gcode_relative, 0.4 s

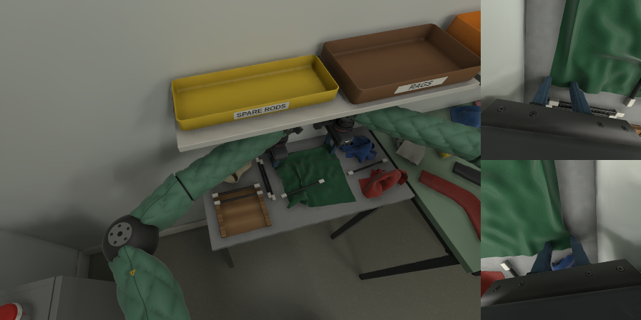R 845 -221 14, 0 0 -100, 100 3 0, 36. L 837 12 14, 0 0 -100, -100 -2 0, 36. Base. Camera 417 211 748, 52 -9 -85, -21 -98 -3

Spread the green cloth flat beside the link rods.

T1 G91 G1 X-6.3 Y0.2 Z18.1 A0.0 B0.0 C0.0 S33.0
T2 G91 G1 X-5.9 Y0.1 Z17.6
